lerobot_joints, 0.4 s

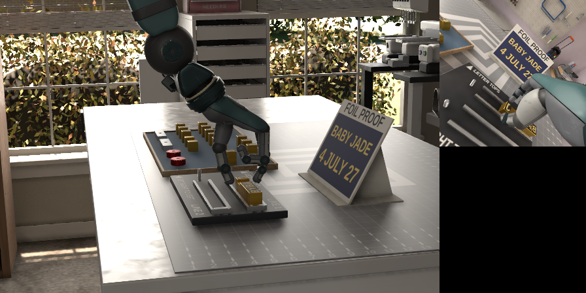R joints 90 75 86 -17 0, 71 -607 48, 0 0 -100, -1 -100 0, 17, tips 15 24 124, 16 69 125, 7 43 73. Torso joints 969. Base. Camera -1037 -361 348, 96 -18 -22, -19 -98 -2
{"j1.pos": 90.3, "j2.pos": 74.6, "j3.pos": 85.5, "j4.pos": -17.2, "j5.pos": 0.0, "grip.pos": 17, "thumb_x.pos": 15.1, "thumb_y.pos": 24.4, "thumb_z.pos": 124.1, "index_x.pos": 15.7, "index_y.pos": 68.9, "index_z.pos": 125.3, "middle_x.pos": 6.6, "middle_y.pos": 43.1, "middle_z.pos": 72.9, "t1.pos": 969.2, "forward.pos": 0.0, "left.pos": 0.0, "turn_left.pos": 0.0}

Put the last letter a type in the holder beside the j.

{"j1.pos": 90.1, "j2.pos": 71.1, "j3.pos": 85.8, "j4.pos": -14.0, "j5.pos": 0.2, "grip.pos": 17, "thumb_x.pos": 15.0, "thumb_y.pos": 24.6, "thumb_z.pos": 124.1, "index_x.pos": 15.6, "index_y.pos": 68.8, "index_z.pos": 125.2, "middle_x.pos": 6.6, "middle_y.pos": 43.9, "middle_z.pos": 74.6, "t1.pos": 969.2, "forward.pos": 0.1, "left.pos": 0.0, "turn_left.pos": 0.0}
